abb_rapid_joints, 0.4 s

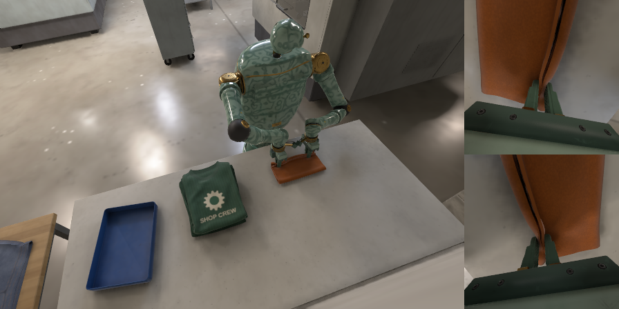R joints 101 15 -131 120 -137 67 8, 354 -76 819, 15 1 -99, 99 -2 15, 13. L joints 38 30 -62 123 82 -131 27, 355 111 820, 14 0 -99, -99 1 -14, 12. Torso joints 324. Base. Camera 971 -475 1853, -60 13 -79, 31 95 -7
T_ROB_R: MoveAbsJ [100.7,15.0,-130.7,119.6,-137.5,67.1,8.1], vmax, fine, tool0;
T_ROB_R: g_MoveTo 12.9;
T_ROB_L: MoveAbsJ [37.5,29.6,-62.0,122.8,81.9,-131.3,27.3], vmax, fine, tool0;
T_ROB_L: g_MoveTo 12.3;
Set_torso [323.8];
Set_base [0.0,0.0,0.0];

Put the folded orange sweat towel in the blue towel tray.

T_ROB_R: MoveAbsJ [100.6,15.0,-130.8,119.3,-137.4,66.9,7.8], vmax, fine, tool0;
T_ROB_R: g_MoveTo 8.3;
T_ROB_L: MoveAbsJ [37.9,29.3,-62.2,122.0,82.3,-131.7,27.4], vmax, fine, tool0;
T_ROB_L: g_MoveTo 7.8;
